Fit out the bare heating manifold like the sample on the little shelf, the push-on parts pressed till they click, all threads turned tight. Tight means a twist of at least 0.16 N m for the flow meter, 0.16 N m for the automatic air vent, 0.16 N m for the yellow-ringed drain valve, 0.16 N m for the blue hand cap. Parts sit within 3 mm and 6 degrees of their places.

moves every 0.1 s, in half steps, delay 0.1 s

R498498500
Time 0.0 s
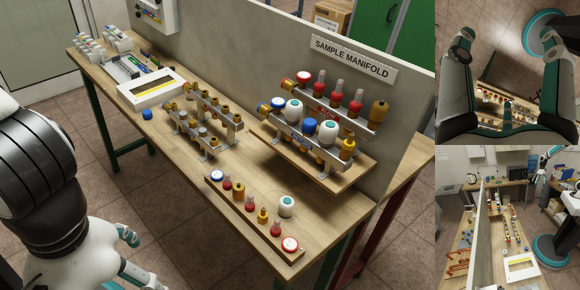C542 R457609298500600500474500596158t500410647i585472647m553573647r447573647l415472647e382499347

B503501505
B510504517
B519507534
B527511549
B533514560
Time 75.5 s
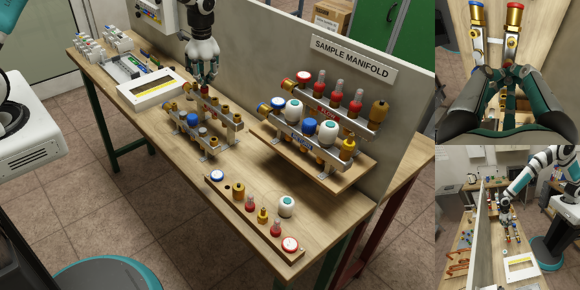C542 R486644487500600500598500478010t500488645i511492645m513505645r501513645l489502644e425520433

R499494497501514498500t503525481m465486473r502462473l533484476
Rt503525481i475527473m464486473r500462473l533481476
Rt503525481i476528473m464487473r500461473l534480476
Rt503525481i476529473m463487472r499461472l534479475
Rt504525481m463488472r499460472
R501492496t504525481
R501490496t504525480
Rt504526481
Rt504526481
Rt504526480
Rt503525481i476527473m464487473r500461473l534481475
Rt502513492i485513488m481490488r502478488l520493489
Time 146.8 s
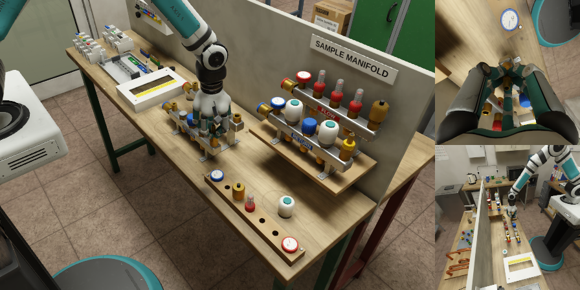C542 R493659440500600500430500571018t500484646i514495645m510512645r490515646l482496646e433518415

R501496496501602498500
R501496496501602498500
R501496496500604500500
R502496494500604500500
R502496494500602500500
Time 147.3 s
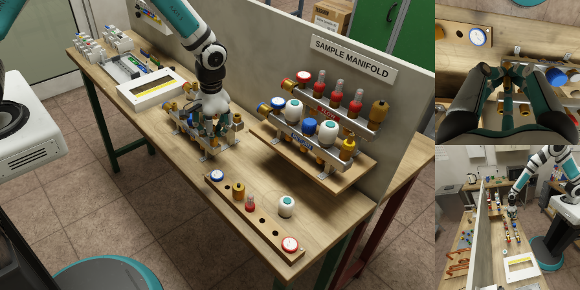C542 R493659440500600500517500599018t500484646i514495645m511512645r490516646l482496646e433518415

R502496494500602500500i470511476m478476475
R502496494500604500500
R500496494500604500500
R501496492500604500500i471512476m477477475r517470474l535505474
R500496494500600500500i471514476m475478476r514469475l534503475
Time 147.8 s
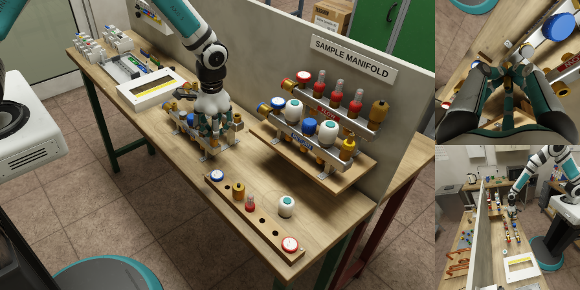C542 R493659440500600500593500536018t500484646i514494645m513511645r493517645l482498646e433518415

R500496494501586498500i471517476m473480475r511468476l533501476
R500496494501568498500t501524484i472519475m471481475r508467476l534496476
R500496494500540500500t501524484i473521476m470484476r505466477l534492477
Rt501524483i474523476m468485476r503466477l534490476
Rt501524483r503465477l535489476
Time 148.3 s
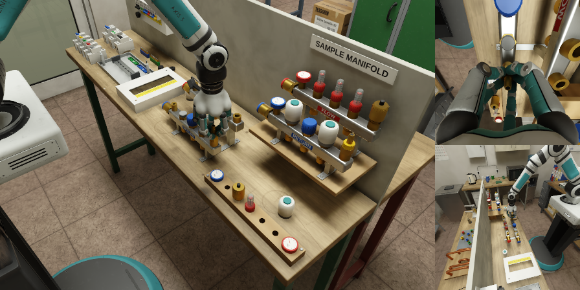C542 R494659440499600500595501470018t500484646i513490645m516507644r500517644l484502645e433518415

Rt501524483i475525476m467486476r502465477l535488476
R500494494501504498500t502524483r501464476l536487475
R500494494501520498500t502524483i475526475m466487476l536486475
R500494494498532499500t502524483i475527475r500463476l536484475
R500494494498526499500t502524483i476529475m465488475r499462476l537482474
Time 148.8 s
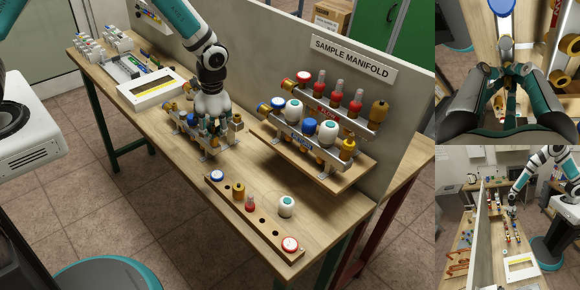C542 R494659440500600500592501462018t500484645i513490645m516507644r500518644l484502645e433518415

Rt502524483i477530475m464489476r497461476l537480474
Rt503524483r496460475l537478474
Rt503524483i478530475m463490475
Rt502519488i481524482m470491482r502467479l531484481
R500494494500506500500t501507496i492507495m489496495r502490495l512495495
Rt500499500i500501500m500501500r500501500l499500500
R500494494501508498500i501501500m500501500
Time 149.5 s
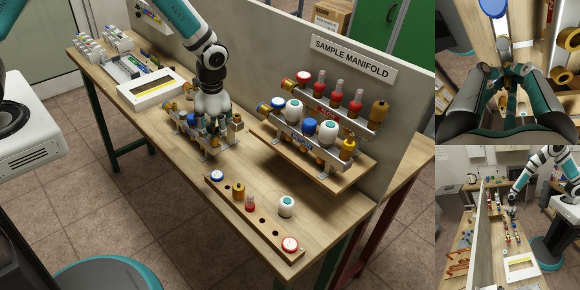C542 R493659440499600500590500456019t500484645i512489645m516506644r501518644l483503645e433518415

R500492494m499502500r498500500
R502476494t500500499i500502499r498500500l499499500
R501456496t500498499i502502499m499503499r497501500l497499500
R502436494500496500500t500497499i502501498m500503499r497503500l496498500
R502430490500488500500t500496500i505501500m499506501r492502501l496495501
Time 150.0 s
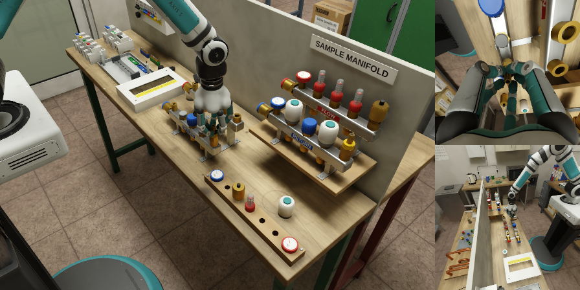C542 R494654440500600500588500452022t500482645i515489645m517508644r500520644l481503645e431515413

R508440479500476500500t500497501i506502501m498507502r490500502l497493501
R513460466499468502500t500498501i505503502m497507502r491499502l498493501
R519478456499462502500r494499501l499495501
R521488450500462500500t500499501i502501501m499503501r496499501
R521496448500462500500m499502501l500498501
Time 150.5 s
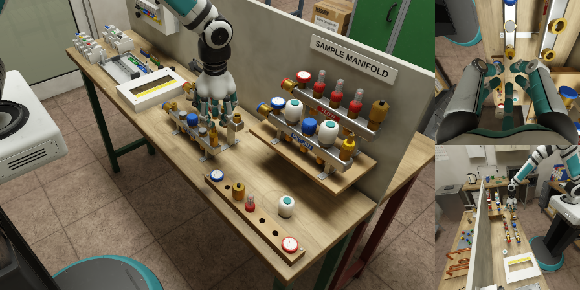C542 R497641433500600500596500473030t500477646i522492646m515517646r489520646l477495646e426510408

R521502450500462500500
R521508450500462500500
R519510449498462499500
R519512449498462499500
R521512450501462498500
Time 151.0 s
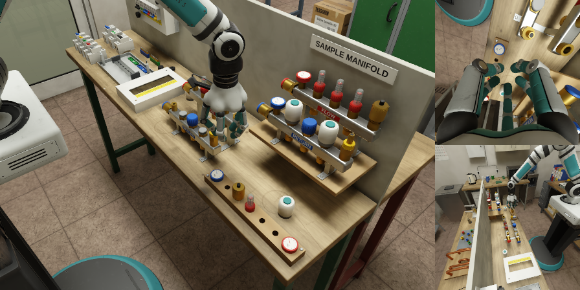C542 R502643420499600500600501508031t500476647i522492646m514519647r486520647l477493647e429511403

R520514452501462498500
R518516451500462500500
R518518451500462500500
R520518452500462500500
R519518454498462499500
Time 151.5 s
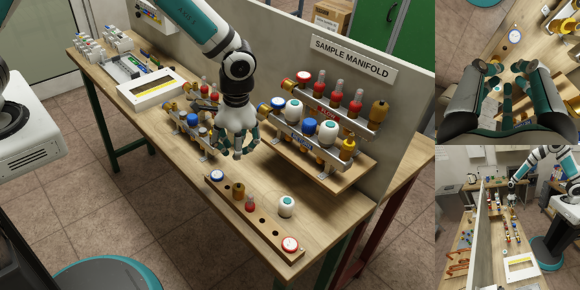C542 R508647407500600500591500542031t500476647i522492646m514519647r486520647l477493647e434515398

R519518454498462499500
R517522455500462500500
R517522455500464500500
R517524455501464498500
R515528459501464498500
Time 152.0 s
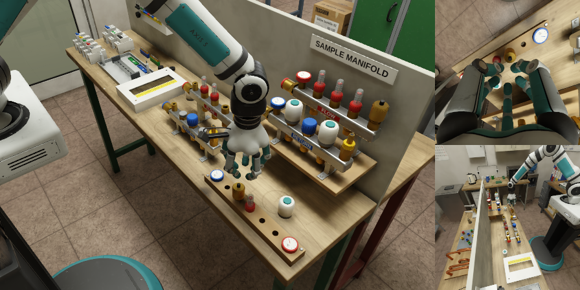C542 R514653395499600500571500571031t500476647i522492646m514519647r486520647l477493647e440520393

R513532464498470499500
R510536474498476499500
R506528485
R500516496
hold
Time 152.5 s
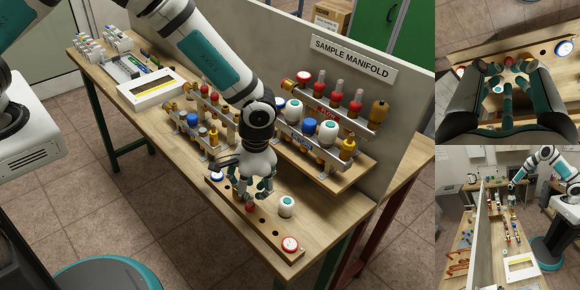C542 R518662387500600500552500586031t500476647i522492646m514519647r486520647l477493647e446526389

R496500500
hold
R498498499
hold
hold
R497498501
hold
R497498501
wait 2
R497500501t500503500i498501500m498498500r502497500l503501500
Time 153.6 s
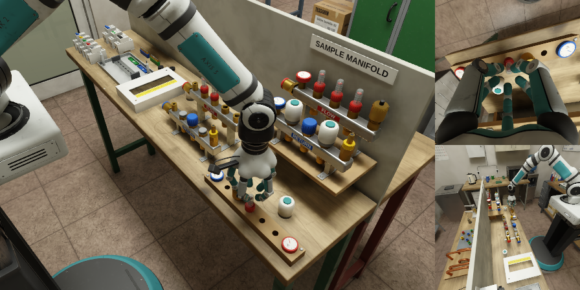C542 R517663387500600500552500585031t500476647i522492646m514519647r486520647l477493647e446527389

R499502502t500504498i496502498m497496498r503496498l505502498
R499504504500498500500t500511495i485505493m490487492r509487492l516505492
R499506504t500501500i499501500m499499500r500499500l501500500
R497506501t500503499i497501498m497496498r502496498l504501498
R498508499t500508496i491503494m494491494r506491494l510503494
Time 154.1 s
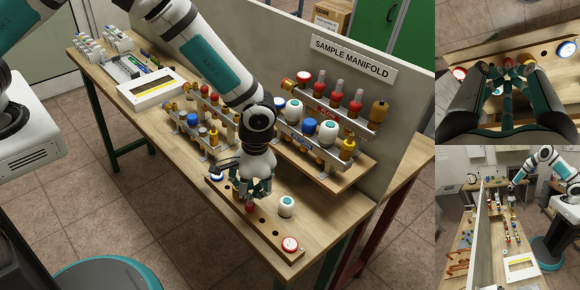C542 R518664388500600500551500586016t500483645i515495643m509512644r491513644l486495644e447528390

R498518499t500497502i504499503m503504503r498503503l496499503
R498530499
R496530500m505508505r495507505
R497522501
R498512499m501501500l498499500
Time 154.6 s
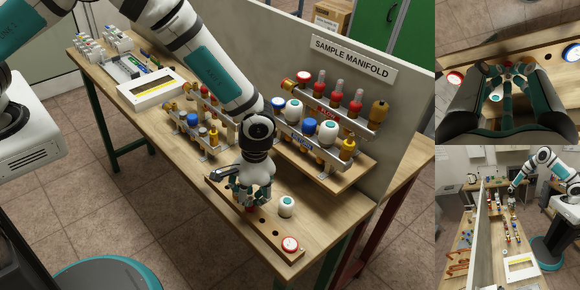C542 R518670388500600500551500586023t500480647i519494646m511516647r489515646l482494647e450531390

hold
hold
hold
Rt500504500i497501500m498497500r502497500l503501500
Rt500506500i495501500m497496500r503496500l504501500
R497498501500498500500i495502500r503496500l505501500
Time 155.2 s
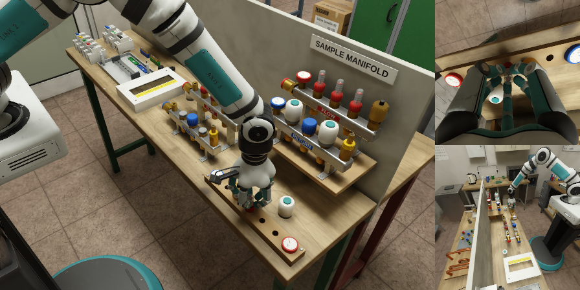C542 R518671388500600500551500586022t500481647i518494647m511515647r489515647l482494647e450532390

Rt500506500i495502500m497496500r503495500l505502500
R498498499500498500500i495502500m497496500r503496500l505502500
R496494499500498500500t500502498i497501498m498497498r502497498l502501498
R496480499t500506496i492503494m495493494r506492494l507502495
R497458501501498498500t500509494i487504491m492489491r508489491l511504492
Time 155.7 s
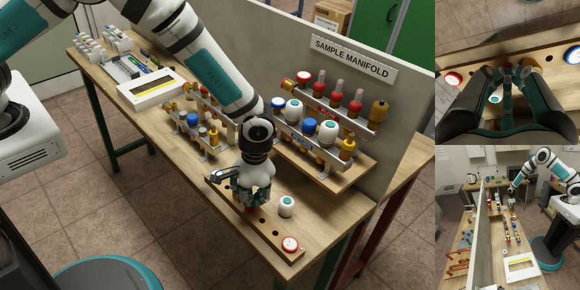C542 R517671388499600500550500587013t500486647i514496647m509512647r491511647l486495646e450532390

R497432509501490498500t500510494i487504492m492489492r509489491l512504493
R495414519500480500500t500509495i489504494m494491494r508491493l510503494
R490410539500472500500
R487416557500466500500i488504493m493490493r508490492
R485426575499464502500
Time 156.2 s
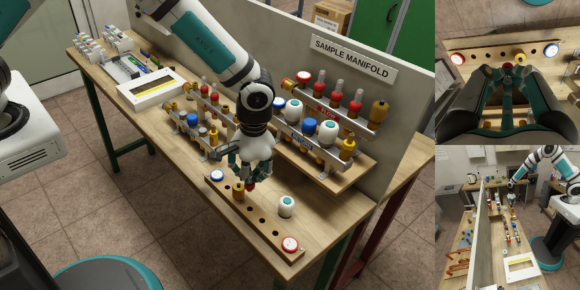C542 R516652394501600500535500594011t500487646i513496646m508511646r492511646l487496645e442522392

R483438585499464502500t500510494i487505492m492489492r509488491l512504493
R481450591500464500500t500509495i488504493m493490493r508490493l510503494
R480458595502466501500t500508496i489504494m494491494r507491494l509503495
R478464599502466501500
R480470599500464500500r507490493
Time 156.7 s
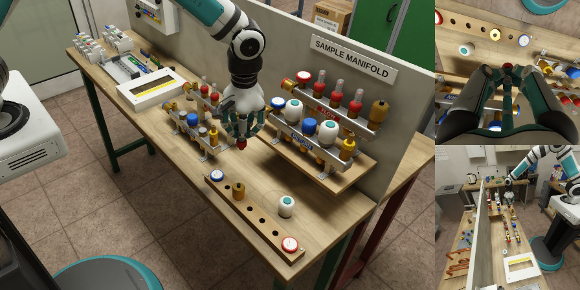C542 R512638418500600500503500600011t500487646i513496646m508511646r492511646l487496645e433514401

R480476601500464500500
R480480601502466501500
R480484601502466501500
R480488601502464501500
R480496601500466500500
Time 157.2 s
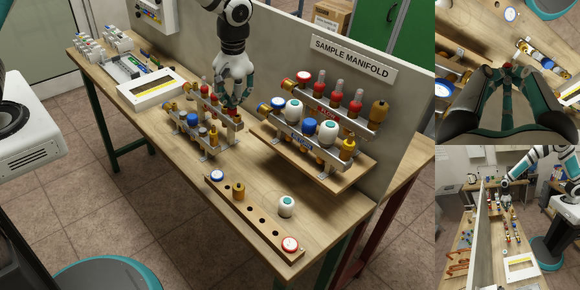C542 R507632445500600500471500596011t500487646i513496646m508511646r492511646l487496645e428513412

R482502596500468500500
R484512573502478501500
R490520545502488501500
R495520519
R499514504503498499500
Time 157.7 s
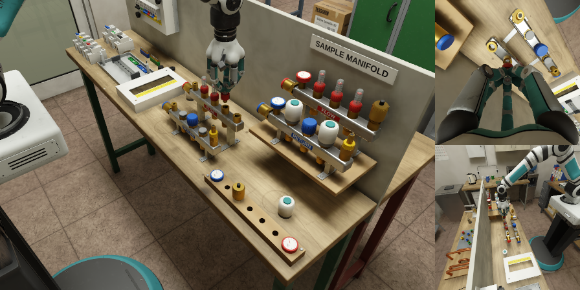C542 R503635465500600499451500587011t500487646i513496646m508511646r492511646l487496645e429517421

hold
hold
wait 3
R500498496
hold
R500498496t500509494r508491493l509502495
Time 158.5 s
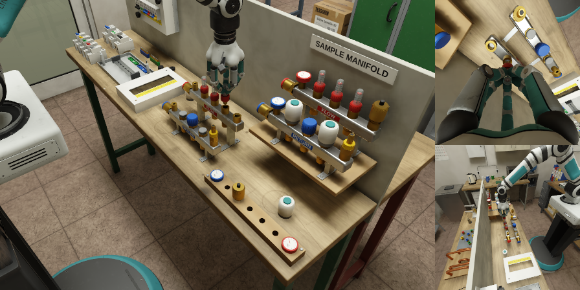C542 R503637465500600500451500587011t500487646i513496646m508511646r492511646l487496645e430517422

hold
hold
R499512497
R499524497
R499530497
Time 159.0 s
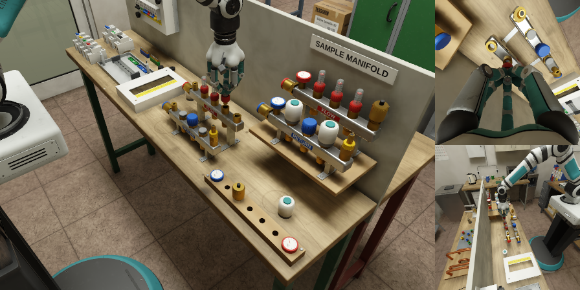C542 R503638465500600500451500587011t500487646i513496646m508511646r492511646l487496645e430518422

R499524497500508500500
R499512497500544500500
R498504495500582500500t500509496i489504493m493489493r508489492
R498504495500602500500t500510495i487505492m492488492r509487491l511502494
R500502496499606502500t500512493i484506490m490486490r510485489l514503492
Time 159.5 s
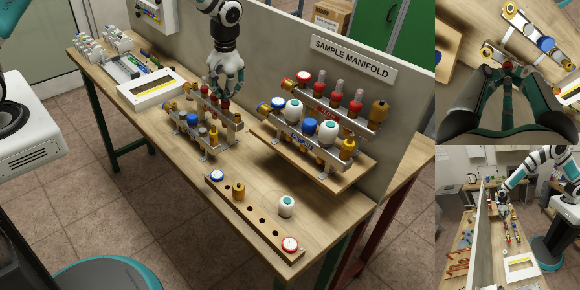C542 R503643465500600500479500598011t500487645i512496646m508511646r492511646l487496645e432520423

R500502496499606502500
R500502496500608500500
R500502496500608500500
R500502496500608500500
R500502496500606500500
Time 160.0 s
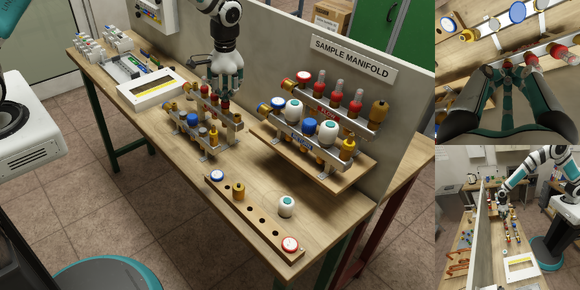C542 R503643465500600500568500573010t500488646i512496646m508511646r492511646l488496645e432520423

R500502496500606500500
R500502496500608500500
R500502496500608500500
R500502494500608500500
R500502494500608500500
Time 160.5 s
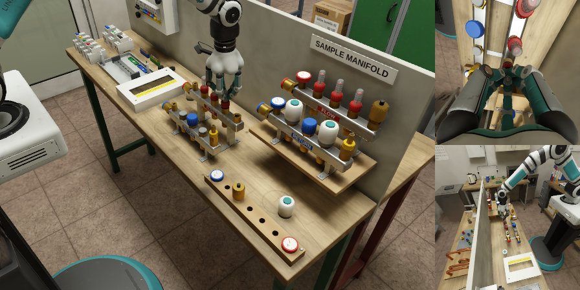C542 R503643465500600500599500485010t500488646i512496646m508511645r492511646l488496645e432520423

R500502494500606500500i485507490l513503493
R500502494500606500500
R498502493500608500500
R498502493500608500500
R498502493500608500500
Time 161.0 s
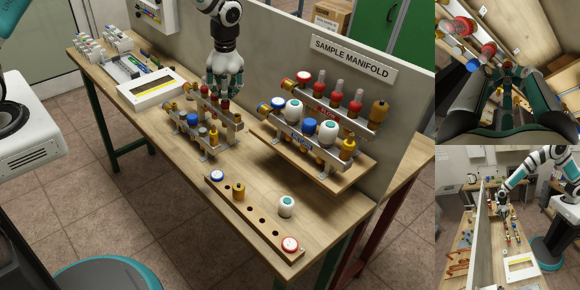C542 R503643465500600500543500410010t500487646i512496646m508511645r492511646l487496645e432520423

R498502493500608500500
R498502493500606500500
R498502493500606500500
R498502493500602500500
R498502493500570500500
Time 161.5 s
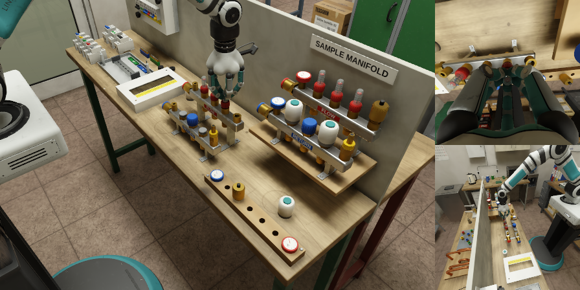C542 R503643465500600500450500413010t500487646i512496646m508511645r492510646l487496645e432520423

hold
hold
hold
R498502495499500502500t500507496i491504495m494493495r506492495l508502496
Rt500501500i499500500m499499500r501499500l501500500
R498502493500498500500t500499500i501500500m500501500r500501500l499500500
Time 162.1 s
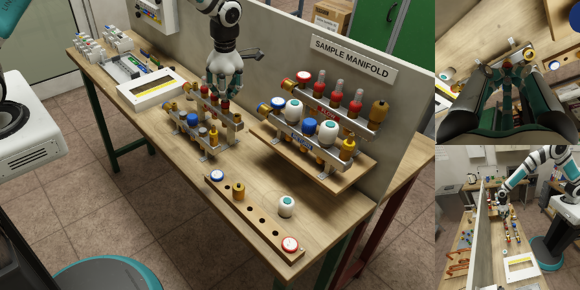C542 R503643465500600500427500432010t500487646i512496646m508511645r492511646l487495645e432520423

R498502493500490500500m501501500r500501500
R498502495500454500500t500499499i501500499r500501499l500500499
R500502496499416502500r500501499l499500499
R500500496500396500500t500497500i504499500m502503500r498503500l497499500
R497498497500392500500t500497500m502502500r498503500l497500500
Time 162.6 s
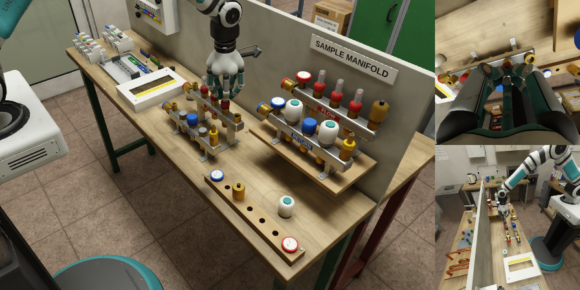C542 R503643465500600500452500412015t500484646i514495646m509512646r491512646l485494646e432520423

R497496497500392500500l497500500
R499498497500392500500i501500500r499501500l499500500
R501498498500392500500i501500500m501501500
R501498498500392500500i501500501m501502501r500501501l500500501
R498498499500392500500t500499501i502500501l499500501
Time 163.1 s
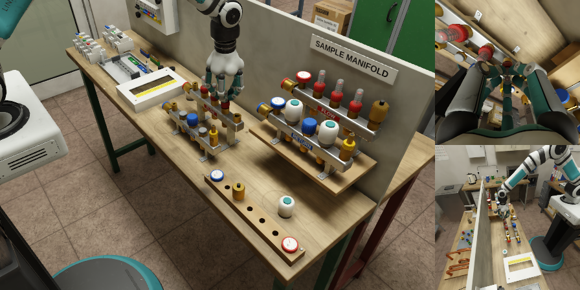C542 R503643465500600500547500412021t500481646i517494646m511514646r489515646l482494646e432520423

R499498497500392500500r500501501
R499498497500392500500t500499500i501500500
R499496497500392500500
R499498497500392500500
R499498497500392500500
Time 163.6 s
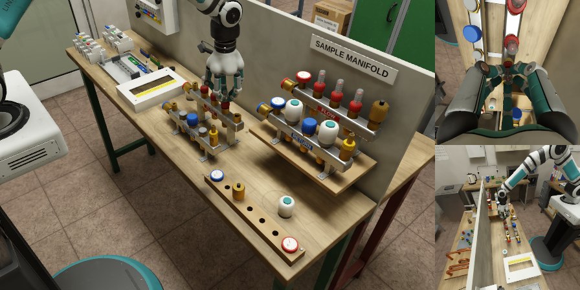C542 R503643465500600500598500481023t500480647i519494647m511516647r489516647l481494647e432520423

R499498497500392500500
R498498499500392500500
R498498499500392500500
R499498497500390500500
R501496498500390500500
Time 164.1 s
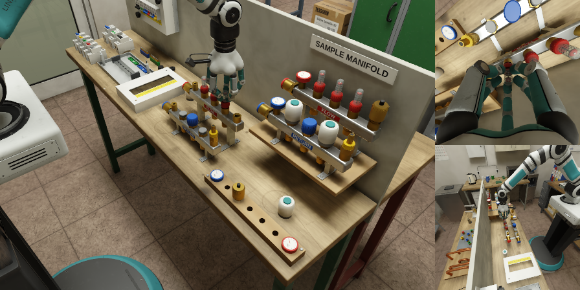C542 R503643465500600500562500578023t500480646i519494646m511516647r489516647l481494647e432520423

R499498497500392500500
R499498497500392500500
R499498497500392500500
R499496497500392500500
R499498497500392500500
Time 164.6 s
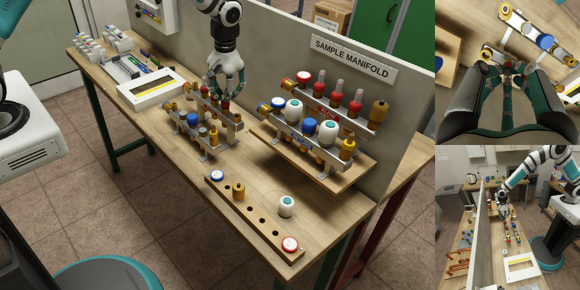C542 R503643465500600500468500595023t500480646i519494646m511516647r489516647l481494647e432520423

R499498497500392500500
R498498499500392500500
R498498499500392500500
R499498497500392500500
R499498497500392500500
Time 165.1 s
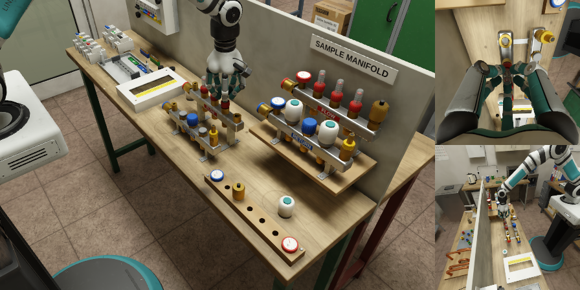C542 R503642465500600500403500525023t500480646i519494646m511516647r489516647l481494647e432520423

R499498497500420500500
R501498498500462500500
hold
R499498497
hold
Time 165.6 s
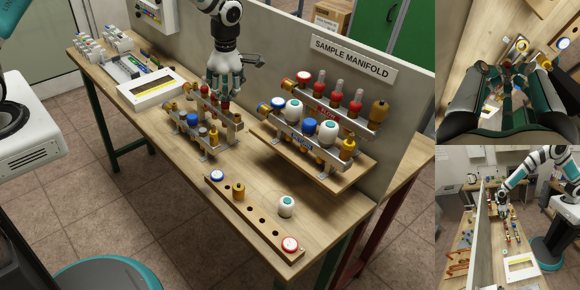C542 R503642465500600499405500469023t500480646i519494646m511516647r489516647l481494647e432520423

hold
Rt500501500i498500500m499498500r501498500l502501500
Rt500504500i495501500m497496500r503495500l505501500
R499498497500502500500
R499498497501510498500t500504500i495502500m497496500r504495499l505502500
R499498497501546498500t500504500i496502500m498497500l501500500
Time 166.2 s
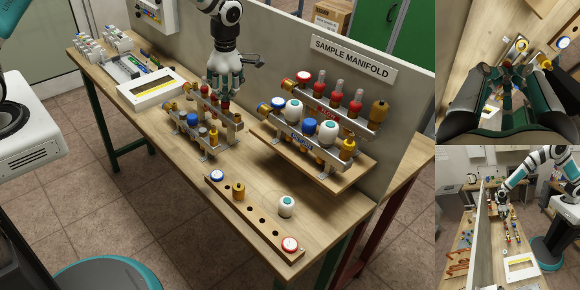C542 R503642465500600499404500471016t500483646i515495647m509512647r491512647l484495647e432520423

R499498497502584501500t500501500i498501499m499498499l503501499
R501498498502604501500t500503498i494502496m496495496r504493496l508502496
R501498498500608500500t500507495i489504493m493491493r506488492l513504492
R499498497500608500500t500510494i487505492m491489491r507485490l516504490
R501498496500608500500t500509495m491490492
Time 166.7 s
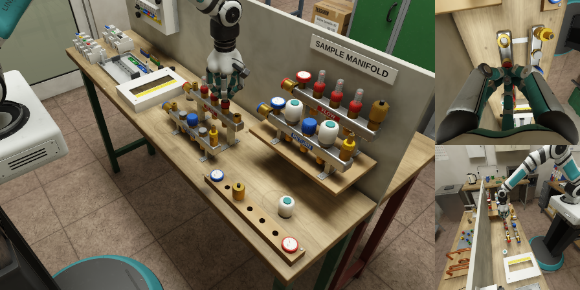C542 R503643465500600500412500548011t500486646i512496646m508510646r494512646l486496646e432520423

R501496496500608500500l515503491
R501496496500608500500
R500496496500608500500r505485491
R500496496500608500500m490491492
R500496496500610500500
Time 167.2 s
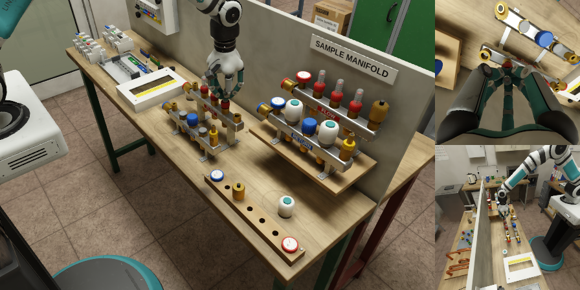C542 R503643465500600500492500600010t500486645i512496646m508510646r494512646l486496646e432520423

R500496494500610500500
R500496494500608500500
R500496494500608500500
R500496494500608500500
R500496494500608500500r504484491l515502492
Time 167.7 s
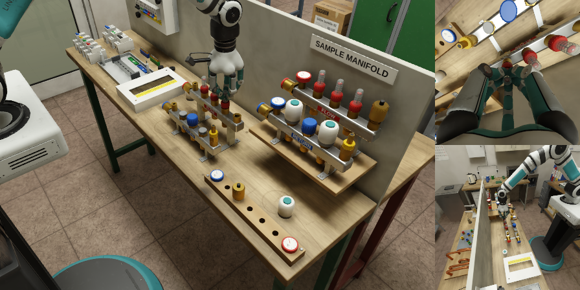C542 R503643465500600500580500561010t500486645i512496646m508510646r494512646l487496646e432520423

R500496494500608500500
R498496493500608500500
R498496493500608500500
R498496493500608500500
R498496493500608500500
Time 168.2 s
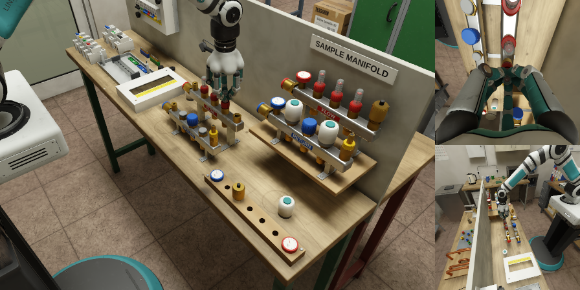C542 R503643465500600500594500467010t500486646i512496646m508510645r494511646l487496646e432520423

R498496495500608500500i489506492m490492493r504484491
R498496495500608500500
R498496495500608500500
R498496495500608500500
R498496495500608500500
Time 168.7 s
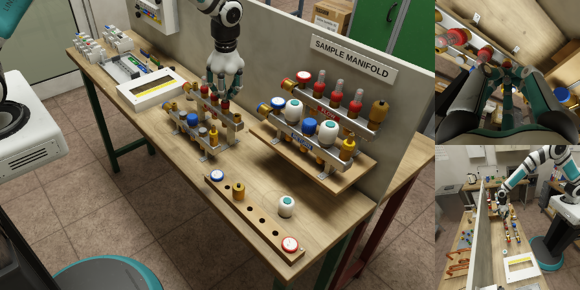C542 R503643465500600500524500403010t500486646i512496645m507510645r493511646l487495647e432520423

R497496497500608500500
R497496497500610500500
R497496497500608500500i489504494l515505491
R499496497500580500500
R499496497501538498500
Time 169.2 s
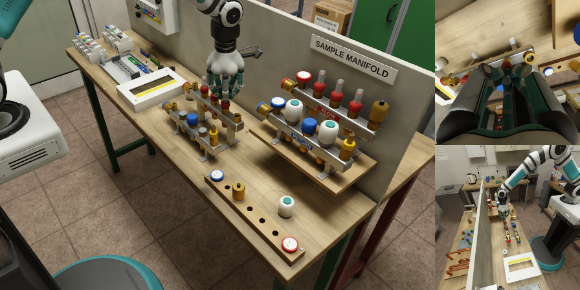C542 R503643465500600500434500425010t500486646i512496645m507510645r493511646l487495647e432520423

Rt500507495i491504494m493494495r503486492l512504492
Rt500506497i494503496m494496497r502488494l510504494
R499496497500500500500l511504493
Rm495496497
Rt500504498i495502498m496497498r502492496l508503496
Rt500501499i499501499m499499499r501497499l502501499
R499496497500498500500t500499500i501500500m500501500r500501500l499500500
Rm500501500
